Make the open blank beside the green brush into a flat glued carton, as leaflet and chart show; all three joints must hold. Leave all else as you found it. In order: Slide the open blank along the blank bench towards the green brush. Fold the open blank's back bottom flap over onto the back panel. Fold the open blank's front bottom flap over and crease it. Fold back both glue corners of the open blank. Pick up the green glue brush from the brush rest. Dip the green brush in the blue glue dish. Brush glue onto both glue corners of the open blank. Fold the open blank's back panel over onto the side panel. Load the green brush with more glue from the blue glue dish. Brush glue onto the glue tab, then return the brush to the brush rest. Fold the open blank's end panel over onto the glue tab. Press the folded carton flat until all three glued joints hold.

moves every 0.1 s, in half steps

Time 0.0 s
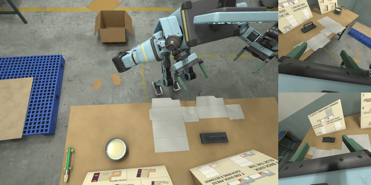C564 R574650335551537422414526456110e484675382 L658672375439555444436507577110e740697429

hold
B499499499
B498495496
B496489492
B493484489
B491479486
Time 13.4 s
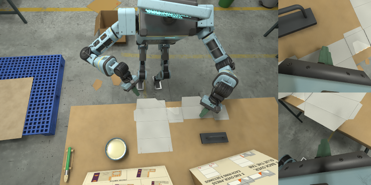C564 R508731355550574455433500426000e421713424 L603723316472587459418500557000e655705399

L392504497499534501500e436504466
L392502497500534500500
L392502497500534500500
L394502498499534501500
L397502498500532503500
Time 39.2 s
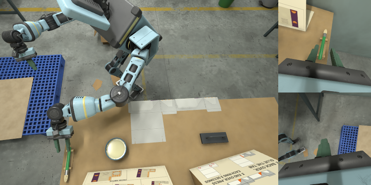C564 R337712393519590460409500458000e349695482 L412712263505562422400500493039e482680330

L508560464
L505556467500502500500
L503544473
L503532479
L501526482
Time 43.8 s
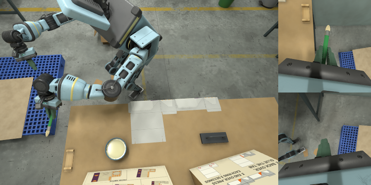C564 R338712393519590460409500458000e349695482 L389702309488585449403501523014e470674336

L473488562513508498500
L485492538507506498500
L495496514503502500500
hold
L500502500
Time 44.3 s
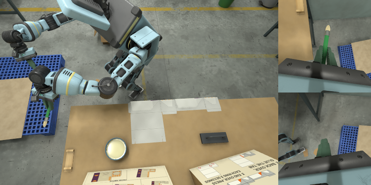C564 R338712393519590460409500458000e349695482 L385700318487588455404500527014e466672338

hold
hold
B499501501
B497504509
B491510524
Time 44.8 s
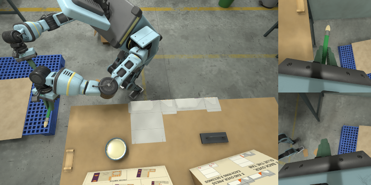C564 R339712392519590460410500457000e350695481 L387701317488588454404500526014e468672338

B485518541
B479524554
B476527563
B474528566
B475527564
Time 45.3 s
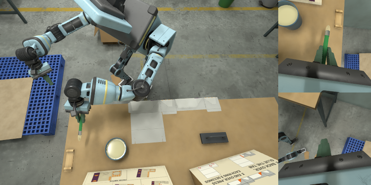C564 R375712362527590465420500440000e367695451 L438701299497588453400500506014e512672336

B478524556
B483519545
B489513530
B496505513
hold
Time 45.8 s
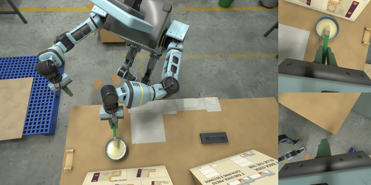C564 R405711346531590469430500429000e383694433 L476700293504588453400500491014e544672340

hold
hold
hold
hold
hold
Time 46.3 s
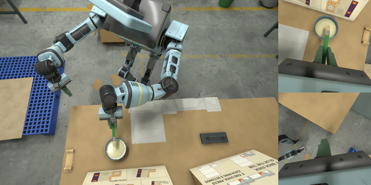C564 R403712346531590469430500429000e383695433 L475701293504588453400500492014e543672340

L502514491507500501500
L505528486514502502500
L503532484516502501500
L502528489514500499500
L500528492513500501500
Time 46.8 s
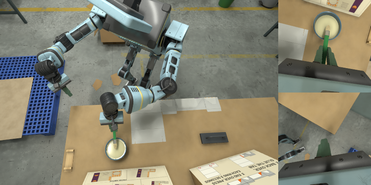C564 R403712346531590469430500429000e383695433 L475707290503593463400501492014e541674341

L501528490514500502500
L501526490513500501500
L500522492510500501500
hold
L500504500501500501500
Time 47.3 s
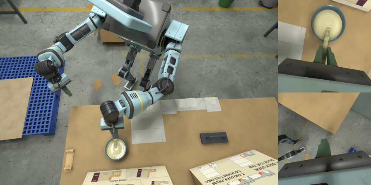C564 R403712346531590469430500429000e383695433 L476713287502596472400500492014e539676341

hold
hold
hold
L500476500
L500452500
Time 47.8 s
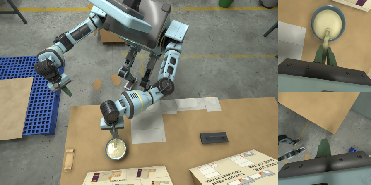C564 R403712346531590469430500429000e383695433 L476711287502596472400500492014e539675341

L500436500
L500440503
L496442510500506500500
L494450522500514500500
L492474539497524500500
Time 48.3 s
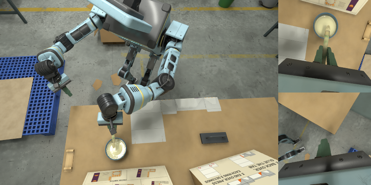C564 R403712346531590469430500429000e383695433 L475695290500596472400500497014e537667342

L490500550497532500500
L487514556499536501500
L484512556499536501500
L485512559499536501500
L485512559497534503500
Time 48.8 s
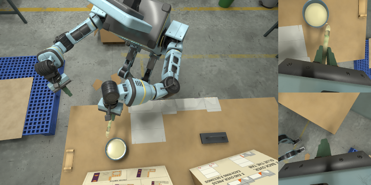C564 R403712346531590469430500429000e383695433 L471697305490595471404499530014e545672340

L486514557497534503500
L486514557499536501500
L485514559499536501500
L485512559499536501500
L486512560499536501500
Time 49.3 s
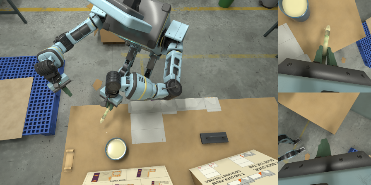C564 R403712346531590469430500429000e383695433 L466701321479594474420499560014e549677339

L486512560499536501500
L485512559499536501500
L485512559499534501500
L486514560499534501500
L486512560497536503500
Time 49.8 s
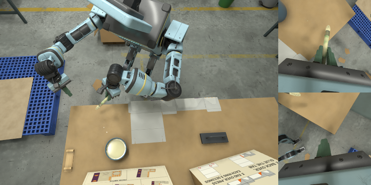C564 R403712346531590469430500429000e383695433 L462704338470594481444499583014e549681339

L485512559497536503500
L486512557499534501500
L490510547499528501500
L493508534499520501500
L495504520500512500500
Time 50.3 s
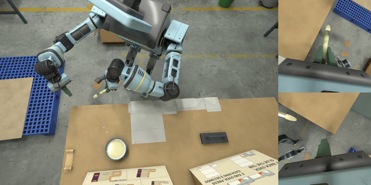C564 R403712346531590469430500429000e383695433 L459707352464593488470500595014e547683340

hold
hold
hold
hold
hold
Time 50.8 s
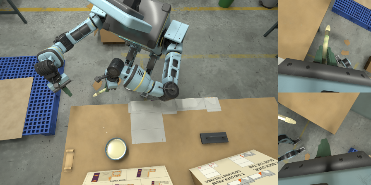C564 R403712346531590469430500429000e383695433 L458707353464593490472500596014e547684340

L500500497
hold
hold
hold
B499501503
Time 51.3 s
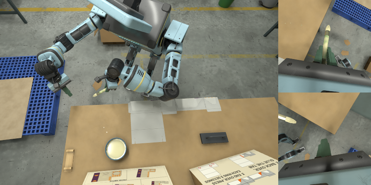C564 R403712346531590469430500429000e383695433 L458707352464593489472500596014e547684340

B497505513
L500500500 B493511528
B488517542
B484522554
B482526563
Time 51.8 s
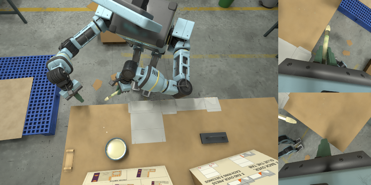C564 R427712335535590473439500421000e396695419 L481708347466593485460500592014e571684346

B480528569
B479529572
B479528572
B480526568
B482524561
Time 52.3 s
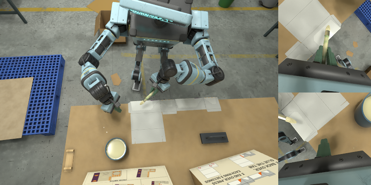C564 R485712320541590484462500408000e433694393 L534707347471593477437500578014e620684369

B485521552
B489516541
B493511527
B497505512
hold
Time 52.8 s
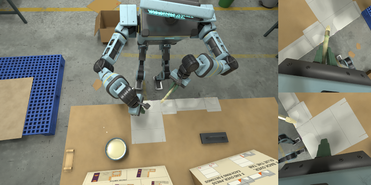C564 R515712319542590489475500403000e453694384 L560707352474593473427500569014e642684386

hold
B500500500
hold
hold
hold
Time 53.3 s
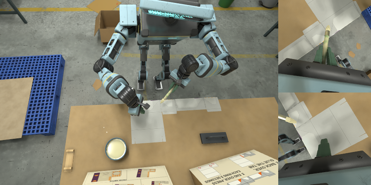C564 R515712319543590489475500403000e453695384 L559707352475593473427500569014e642684385

hold
R495532509 L479520511
R488560519 L460540520500502500500
R484568518 L458552519
R488556513 L472552513
